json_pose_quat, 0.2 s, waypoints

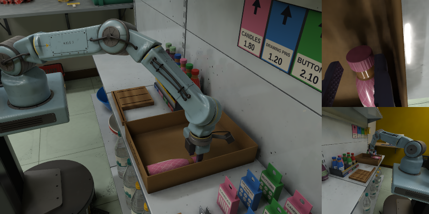R 547 -469 52, 0 -1 -100, -1 -100 1, 42. Camera 232 -980 641, 29 79 -54, 94 -35 -1
{"arm": {"position": [0.547, -0.469, 0.052], "rotation": [0.003, 1.000, -0.007, -0.002], "gripper": 0.042}}

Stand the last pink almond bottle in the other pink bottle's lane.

{"arm": {"position": [0.548, -0.469, 0.030], "rotation": [0.004, 1.000, 0.000, 0.001]}}
